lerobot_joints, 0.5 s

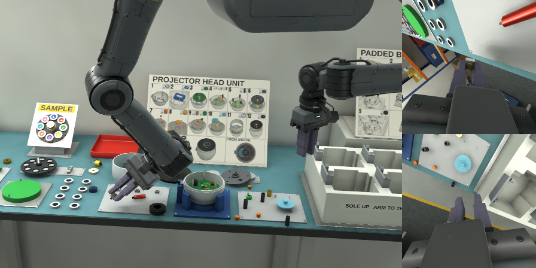R joints -39 34 -40 133 29 -82 4, 121 -175 206, 0 0 -100, 30 -95 0, 20. L joints 12 24 -88 67 74 -93 -35, 256 324 57, 7 74 -67, -65 -48 -59, 15. Torso joints 690. Base. Camera -968 487 780, 87 -29 -40, -30 -95 4
{"right_j1.pos": -38.6, "right_j2.pos": 34.2, "right_j3.pos": -40.1, "right_j4.pos": 132.8, "right_j5.pos": 29.0, "right_j6.pos": -82.0, "right_j7.pos": 4.3, "right_grip.pos": 21, "left_j1.pos": 12.0, "left_j2.pos": 23.8, "left_j3.pos": -88.0, "left_j4.pos": 66.9, "left_j5.pos": 74.4, "left_j6.pos": -93.3, "left_j7.pos": -35.4, "left_grip.pos": 16, "t1.pos": 689.9, "forward.pos": 0.0, "left.pos": 0.0, "turn_left.pos": 0.0}

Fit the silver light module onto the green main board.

{"right_j1.pos": -38.7, "right_j2.pos": 34.1, "right_j3.pos": -39.9, "right_j4.pos": 132.7, "right_j5.pos": 29.0, "right_j6.pos": -82.0, "right_j7.pos": 4.2, "right_grip.pos": 21, "left_j1.pos": -5.7, "left_j2.pos": 30.3, "left_j3.pos": -62.0, "left_j4.pos": 93.2, "left_j5.pos": 50.4, "left_j6.pos": -76.5, "left_j7.pos": 3.0, "left_grip.pos": 7, "t1.pos": 690.4, "forward.pos": 0.1, "left.pos": 0.0, "turn_left.pos": 0.0}
